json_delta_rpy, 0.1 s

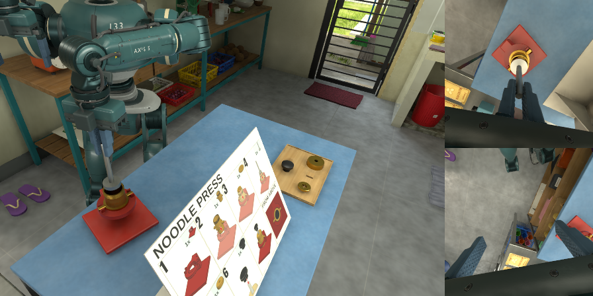R 327 -133 349, 0 0 -100, 0 100 0, 110. L 571 120 255, 1 0 -100, 29 96 0, 12. Base. Camera 1084 329 662, -79 8 -61, 5 100 7

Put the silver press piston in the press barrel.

{"left": {"position": {"x": -0.1, "y": 0.5, "z": -5.1}, "grip": 0.00}}
